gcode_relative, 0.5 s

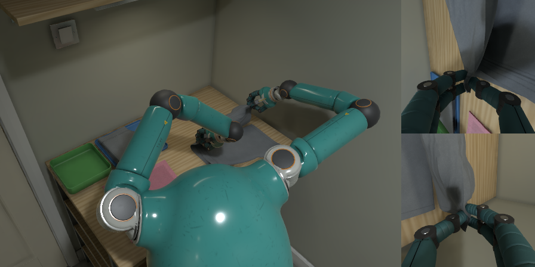R 573 -412 940, 67 22 -71, 67 23 70, 0, tips 0 -9 145, 12 3 147, -12 4 147. L 484 -147 875, 66 22 -71, -68 -23 -70, 0, tips 0 8 145, 12 -9 147, -12 -8 147. Base. Camera -436 239 1820, 68 -28 -67, -35 -94 4

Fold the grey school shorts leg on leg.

T1 G91 G1 X-28.2 Y-9.9 Z-18.2 A0.0 B0.0 C0.0 S0.5
T2 G91 G1 X-14.5 Y-5.4 Z-6.3
